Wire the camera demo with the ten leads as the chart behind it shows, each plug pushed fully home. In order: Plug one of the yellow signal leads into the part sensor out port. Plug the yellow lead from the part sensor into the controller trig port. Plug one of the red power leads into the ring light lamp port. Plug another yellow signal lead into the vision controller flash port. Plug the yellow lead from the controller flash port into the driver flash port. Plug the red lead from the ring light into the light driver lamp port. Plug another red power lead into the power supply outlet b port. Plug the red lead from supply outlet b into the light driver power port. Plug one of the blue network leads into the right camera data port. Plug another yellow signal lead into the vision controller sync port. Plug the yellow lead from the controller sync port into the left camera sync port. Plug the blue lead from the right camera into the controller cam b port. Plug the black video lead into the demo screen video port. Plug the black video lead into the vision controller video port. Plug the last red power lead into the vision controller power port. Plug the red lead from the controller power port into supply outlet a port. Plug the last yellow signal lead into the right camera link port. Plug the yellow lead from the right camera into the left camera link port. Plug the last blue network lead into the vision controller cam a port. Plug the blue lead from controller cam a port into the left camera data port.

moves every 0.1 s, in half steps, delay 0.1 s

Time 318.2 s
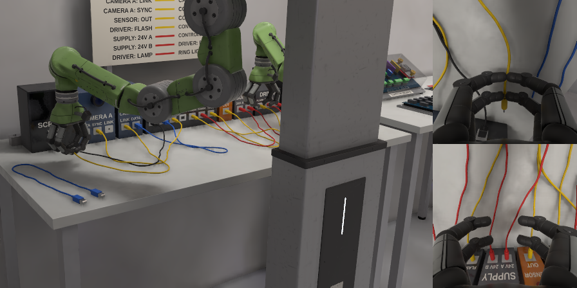C518 R542619736500600500416500445040t519472630i518528631m482528630r482472631e567578666 L400628622500600500437500423000t518509631i518495631m482492630r482509630e468581589

L499498498
L502496499
L507492506500506500500i500509495
L513484514500512500500
L524472529500516500500
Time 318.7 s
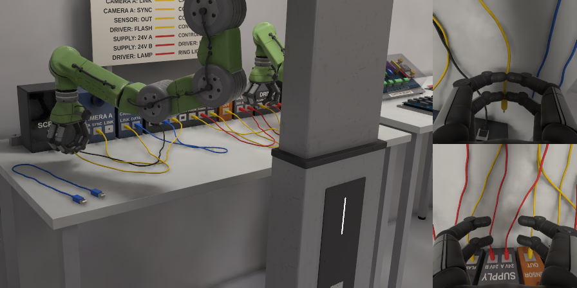C518 R542619736500600500416500445040t519472630i518528631m482528630r482472631e567578666 L400627623500600500435500424000t518509631i518495631m482491630r482509630e468580589

L535464543500518500500
L544462557500516500500
L552466566500512500500
L557476571502510499500
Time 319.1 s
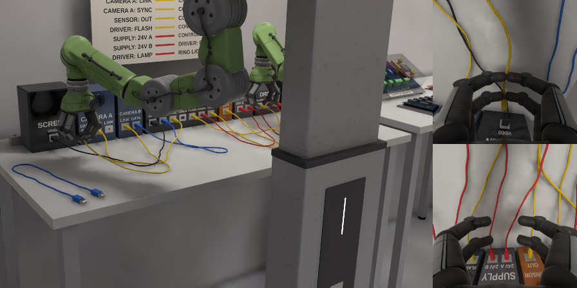C518 R542619736500600500416500445040t519472630i518528631m482528630r482472631e567578666 L407620632500600500427500432000t518509631i518495632m482491630r482509630e470577592

L556488573502508499500t500494496i500510494m500507496r500492496
L556502573502508499500
L556514573499510498500i500509494r500493496e515500528
L551526569500508500500
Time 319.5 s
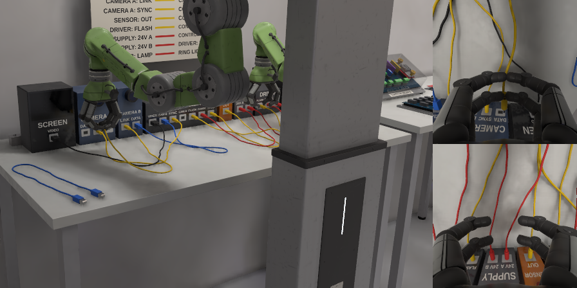C518 R542619736500600500416500445040t519472630i518528631m482528630r482472631e567578666 L419618649499600500422500437000t518509631i518495631m482491630r482508630e474577598

L544532563503506501500t500493495i500511493m500509495r500491495
L530536552503506503500t500492495i500512492m500510494r500490494
L514532544503504505500t500491494i500514491m500512493r500488493
L499526531503502505500t500490493i500515489m500513492r500487492
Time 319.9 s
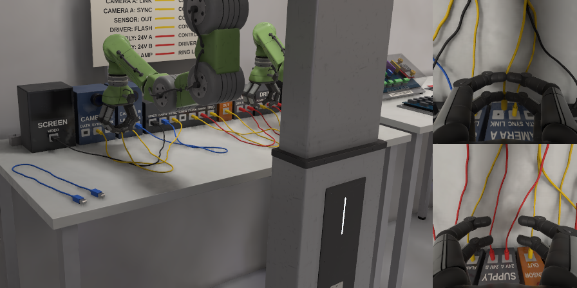C518 R542619736500600500416500445040t519472630i518528631m482528630r482472631e567578666 L428624663499600500419499442000t518509631i518496631m482492630r482508630e476579604

L490518522503500505500t500489493i500516489m500515491r500485491
L488510512503500505500
L492502506
Lt500490493i500514490m500513492r500488492
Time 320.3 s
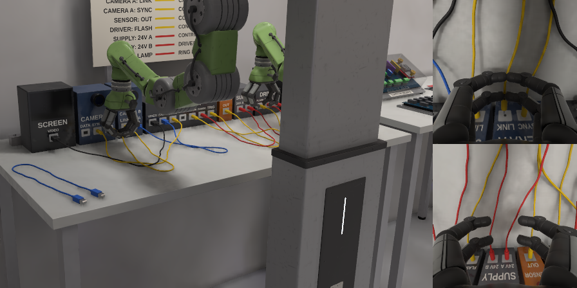C518 R542619736500600500416500445040t519472630i518528631m482528630r482472631e567578666 L427629669495600500418496443000t518508631i518496631m482492630r482508630e475581607

Lt500493496i500510494m500508496r500492496
Lt500494497i500509495m500507497r500493497
hold
L501500497t500494496m500507496r500493496
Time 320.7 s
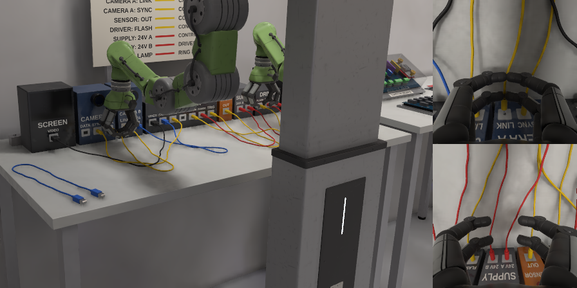C518 R542619736500600500416500445040t519472630i518528631m482528630r482472631e567578666 L427629669494600500418496443000t518509631i518496632m482492631r482508631e475581608

hold
L500500496
hold
hold
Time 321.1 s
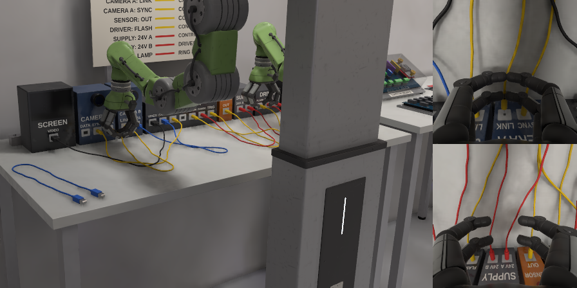C518 R542619736500600500416500445040t519472630i518528631m482528630r482472631e567578666 L427629669494600501418496443000t518509632i518496632m482491631r482508631e475581607

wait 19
L500498500
L498498501500498500500
L497498503
L495498504
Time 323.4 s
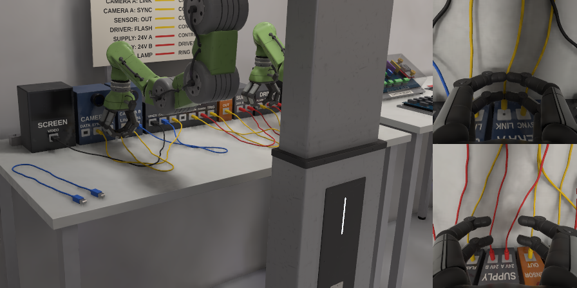C518 R542619736500600500416500445040t519472630i518528631m482528630r482472631e567578666 L426629669494600500419496442000t518509632i518496632m482491631r482508631e475581608

L494498507
L494500507
L493500510503500501500
L492496510503500503500
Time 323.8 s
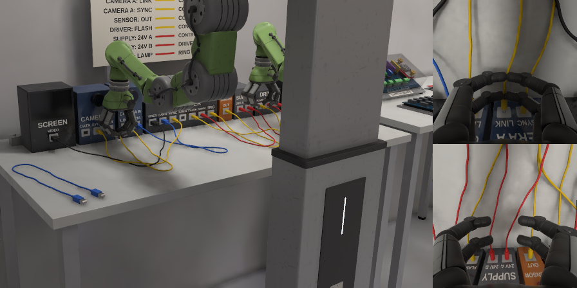C518 R542619736500600500416500445040t519472630i518528631m482528630r482472631e567578666 L425629671495600500419496442000t518509632i518496632m482491631r482508631e474580609

L492494510503500503500m500508495r500492495
L493496510t500492495i500511492m500510494r500490494
L490494511t500491494i500513491m500511493r500489493
L488492512t500490493i500514490m500513492r500488492
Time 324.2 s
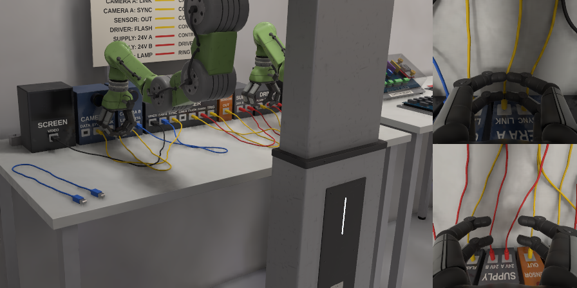C518 R542619736500600500416500445040t519472630i518528631m482528630r482472631e567578666 L424629673494600502419496442000t518509632i518496632m482491631r482508631e473580610

L488492512t500489493i500516489m500514491r500486491
L493494508501500502500t500488492i500517488m500516490r500485490
L495494504
L500496500
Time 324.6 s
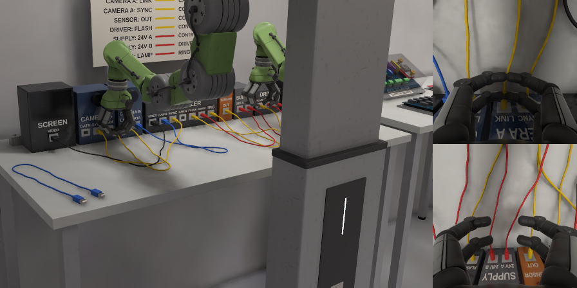C518 R542619736500600500416500445040t519472630i518528631m482528630r482472631e567578667 L423629674494600502419496441000t519508631i518496631m482491631r482508631e472579611

L501496497
L504498494
hold
Lt500490494i500515490m500513492r500487492
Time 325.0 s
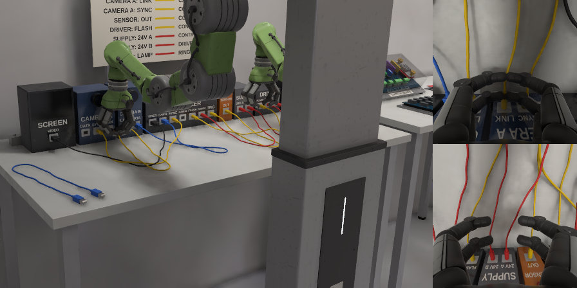C518 R542619736500600500416500445040t519472630i518528631m482528630r482472631e567578667 L424629674493600502419496442000t519508631i518496631m482492631r482508631e473580610

Lt500491494i500514491m500512493r500488493
Lt500490494i500515490m500513492r500487492
Lt500490493m500514491r500486491
Lt500497496i500507494m500506495r500494495
Lt500510500i500490498m500492498r500508498
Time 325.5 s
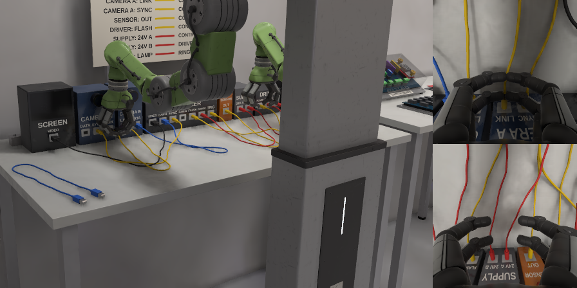C518 R542619736500600500416500445040t519472630i518528631m482528630r482472631e567578666 L424629673493600502419496442000t519508631i518496631m482492631r482508631e473580610

Lt500518499i500478499m500482500r500518500
Lt500519501i500476500m500480501r500520501
Lt500511500i500484501m500486501r500513501
Lm500494500
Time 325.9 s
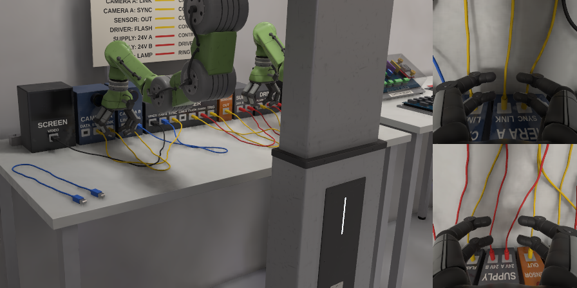C518 R542619736500600500416500445040t519472630i518528631m482528630r482472631e567578666 L424629673493600502419496442035t519527631i518475630m482475631r482525631e473580610

hold
hold
Lt500499500
hold
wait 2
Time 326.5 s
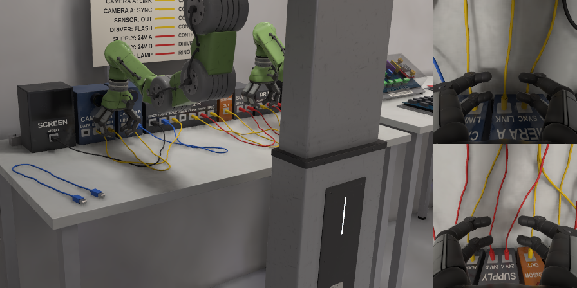C518 R542619736500600500416500445040t519472630i518528631m482528630r482472631e567578666 L424629673493600502419496442040t519528631i518472631m482472630r482528630e473580610

L502498495
L504496494
L505490491
L508484488499500498500
L510478482497504495500
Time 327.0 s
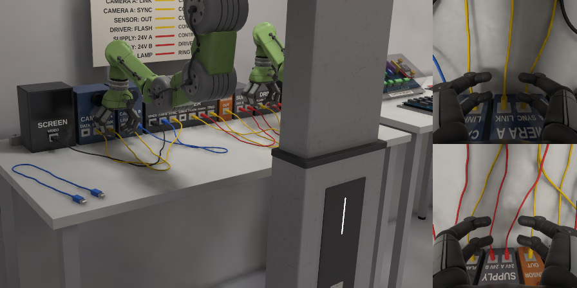C518 R542619736500600500416500445040t519472630i518528631m482528630r482472631e567578666 L424628672493600502419496442040t519528631i518472631m482472630r482528630e474580609

L512472477497512493500
L514476467496528491500
L511482462497546493500
L508490459497562495500
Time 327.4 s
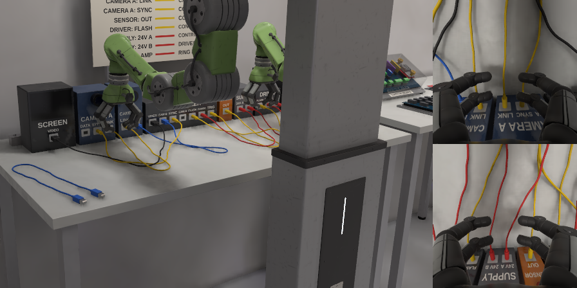C518 R542619736500600500416499445040t519472630i518528631m482528630r482472631e567578666 L427623667498600501413498451040t519528631i518472631m482472630r482528630e474578607

L503494459497572499500
L499496465498574501500
L497498470497576499500
L495498474499576498500
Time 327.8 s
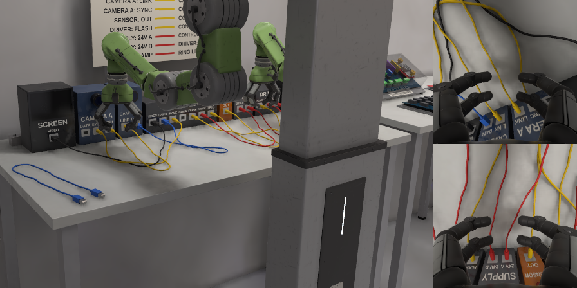C518 R542619736500600500416499445040t519472630i518528631m482528630r482472631e567578666 L428622659499600500400499500040t519528631i518472631m482472630r482528630e477576601

L497496475500576500500
L498496477500576500500
L500496476500576500500
L503496477500576500500
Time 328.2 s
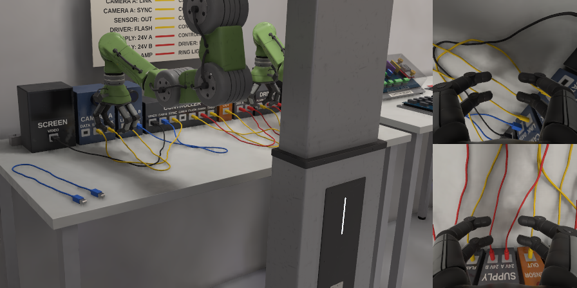C518 R542619736500600500416499445040t519472630i518528631m482528630r482472631e567578666 L427621654500600500416500555040t519528631i518472631m482472630r482528630e478573598

L504496476500576500500
L504496476500574500500
L507496477500574500500
Re499498503 L508496479500576500500e509504487
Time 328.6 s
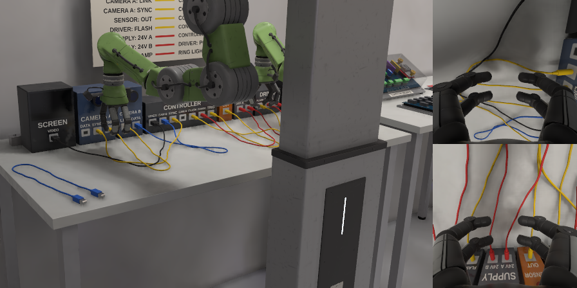C518 R542619736500600500416499445040t519472630i518528631m482528630r482472631e567578666 L427621649500600500459500591040t519528631i518472631m482472630r482528630e480571594

Re499496503 L510496478500576500500e510514489
L512496479500576500500e512508488
Re498496501 L514496478498576501500e513506485
Re500496500 L515498475500572500500e513510485
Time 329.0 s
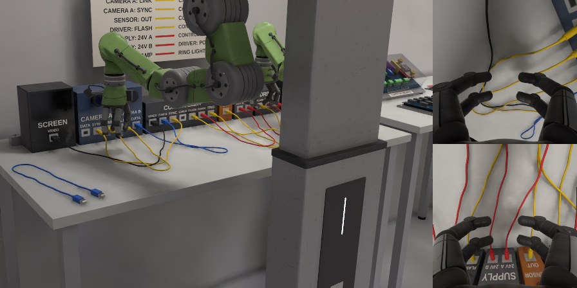C518 R542619736500600500416500445040t519472630i518528631m482528630r482472631e567577666 L429620645500600500516500599040t519528631i518472631m482472630r482528630e483572591

Re500496500 L517502475500566500500e514512483
Re500496500 L515506471500548500500e518512481
L514512469500530500500
L512514473500516500500
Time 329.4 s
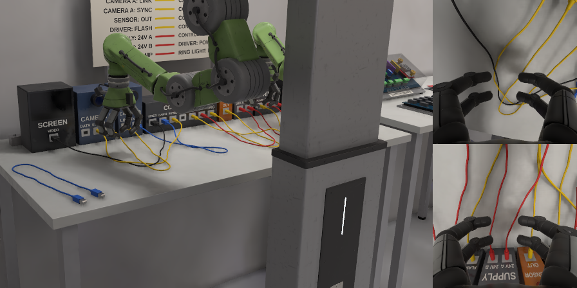C518 R542619736500600500416500445040t519472630i518528631m482528630r482472631e567576666 L433620640500600500559500580040t519528631i518472631m482472630r482528630e487574586

L508512479
hold
hold
hold
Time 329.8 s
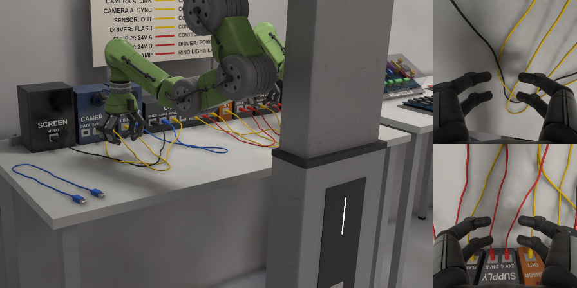C518 R542619736500600500416500445040t519472630i518528631m482528630r482472631e567576666 L434623635500600501565500576040t519528631i518472631m482472630r482528630e490576583

hold
hold
hold
B496505500
B488514500
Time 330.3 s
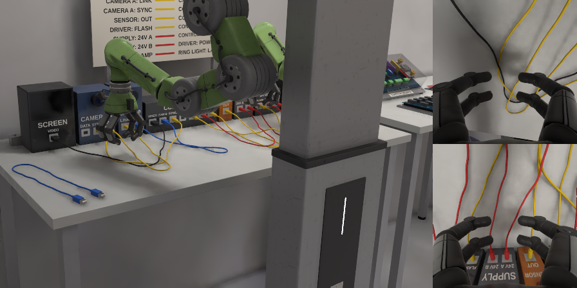C518 R542619736500600500416500445040t519472630i518528631m482528630r482472631e567576666 L434623635500600500565500576040t519528631i518472631m482472630r482528630e490576583

B479525499
B471534500
B466541500
B462545500
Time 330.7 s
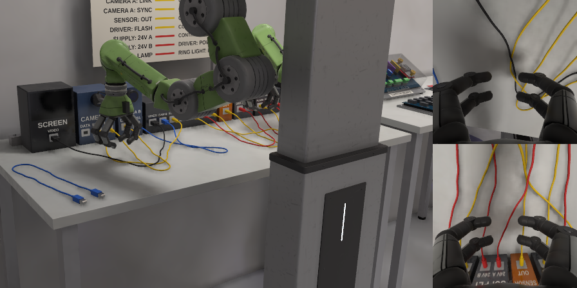C518 R540619725499600499416499445040t519472631i518528631m482528630r482472631e565576653 L432623624500600500565500576040t519528631i518472631m482472630r482528630e487576571

B461547499
B461547500
B464543500
B468538500
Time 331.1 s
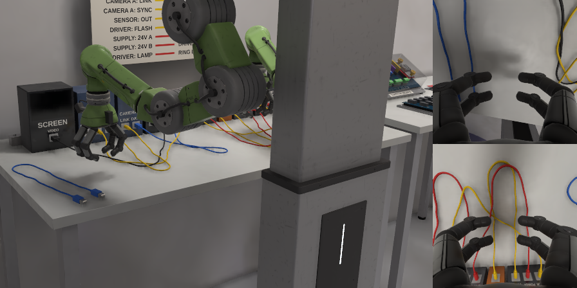C518 R533618698500600500416500445040t519472630i518528631m482528630r482472631e558576628 L425623597500600501565500576040t519528631i518472631m482472630r482528630e480576545

B473532500
B481523500
B489513500
hold
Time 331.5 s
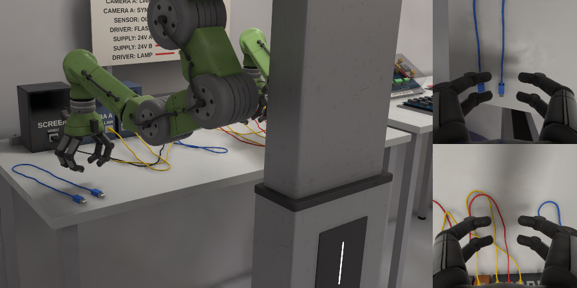C518 R529618679500600500416500445040t519472630i518528631m482528630r482472631e554576610 L421623579500600501565499576040t519528631i518472631m482472630r482528630e476576528

hold
hold
hold
hold
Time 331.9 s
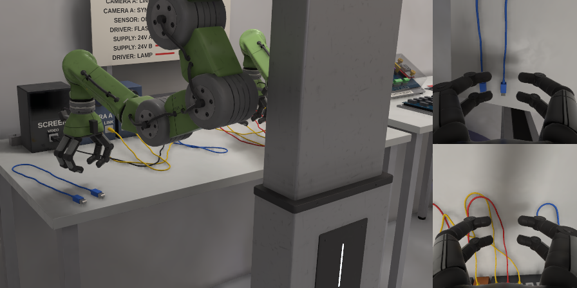C518 R529619680500600499416499445040t519472631i518528631m482528630r482472631e554576609 L421623579500600500565500576040t519528631i518472631m482472630r482528630e476576526

hold
hold
hold
hold
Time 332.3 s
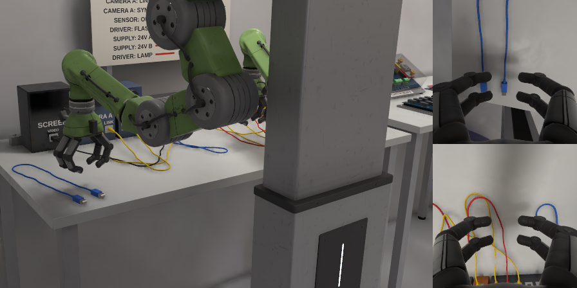C518 R529618678500600500416500445040t519472631i518528631m482528630r482472631e554576609 L421623578500600501565500576040t519528631i518472631m482472630r482528630e476576526

hold
L501508497t500495500i500505500m500505500r500495500
L502518495
L505530496500502500500i500505500m500505500r500495500
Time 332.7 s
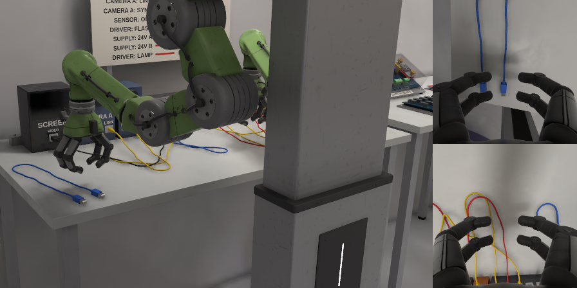C518 R529619679500600500416499445040t519472631i518528631m482528630r482472631e554576609 L421624578500600500565500576038t519527631i518473631m482473630r482527630e476576526

L505538496t500498500i500505500m500505500r500495500
L503540497i500505500m500505500r500495500
L504538498t500498500i500505500m500505500r500495500
L504532498t500497500i500505500m500505500r500495500
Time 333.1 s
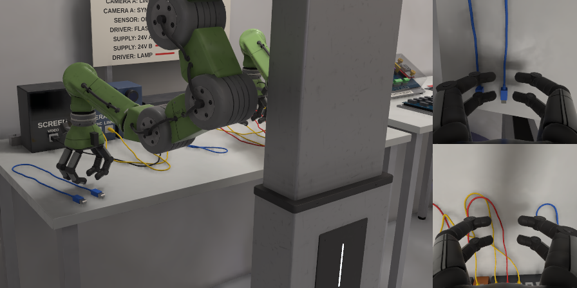C518 R529619679500600500416500445040t519472631i518528631m482528630r482472631e554576609 L421631578500600500566500575027t519522631i518479631m482479630r482520630e477580525

L501524497t500496500i500505500m500505500r500495500
L501516497t500496500i500505500m500505500r500495500
L501510497500502500500t500496500i500505500m500505500r500495500
L501506497t500496500i500505500m500505500r500495500
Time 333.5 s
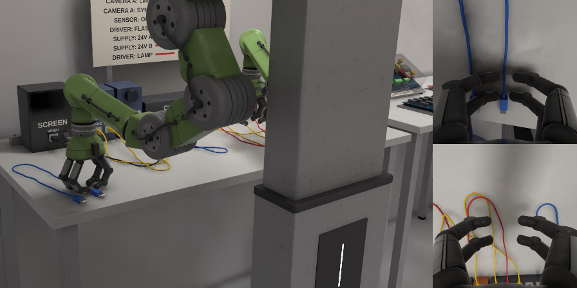C518 R529619679500600500416500445040t519472631i518528631m482528630r482472631e554576609 L422637578500600500566500575017t519518631i518485631m482485630r482514630e477582525

Lt500496500i500505500m500505500r500495500
Lt500496500i500505500m500505500r500495500
Lt500496500i500505500m500505500r500495500
Lt500495500i500505500m500499500r500501500
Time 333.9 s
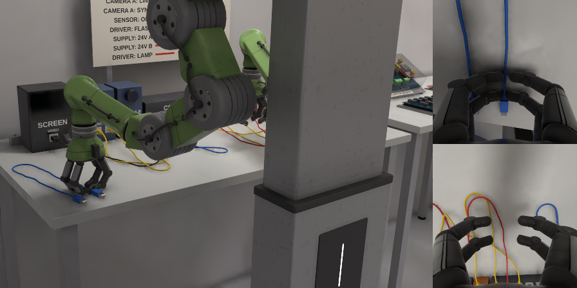C518 R529619679500600500416500445040t519472631i518528631m482528630r482472631e554576609 L422638578500600500566500575006t519513631i518491631m482490631r482509631e477582525

Lt500495500i500505500
Lt500495499i500506499m500499499
Lt500495499i500506499
Lt500498498i500504497m500504498r500496498
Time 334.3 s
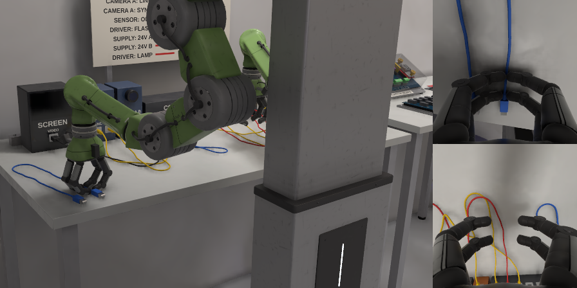C518 R529619679500600500416500445040t519472630i518528631m482528630r482472631e554576609 L422638578500600500566500575000t519509632i518494632m482489631r482510631e477582525

Lt500494495i500510493m500510495r500490495
Lt500490492i500515489m500515491r500485491
Lt500490494m500513493
L502492499t500492495i500512493m500510494r500490494
